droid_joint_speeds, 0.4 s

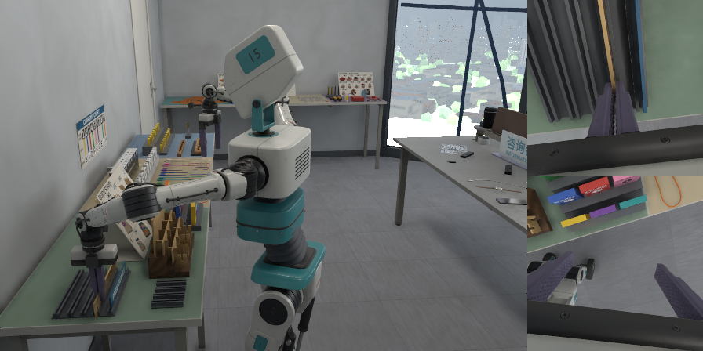R joints 129 60 -113 92 -71 101 -150, 450 -370 323, 0 0 -100, 0 -100 0, 128. L joints 96 61 -120 88 94 -65 -40, 470 406 41, 0 0 -100, -91 -42 0, 4. Torso joints 393. Base. Camera -471 1466 864, 33 -89 -31, -94 -34 0

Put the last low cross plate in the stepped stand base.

[0.00, 0.00, 0.00, 0.00, 0.00, 0.00, 0.00, 0.00, 0.11, 0.06, 0.05, 0.07, 0.01, -0.15, 0.01, 1.00, 0.000, 0.000, 0.000, 0.000]
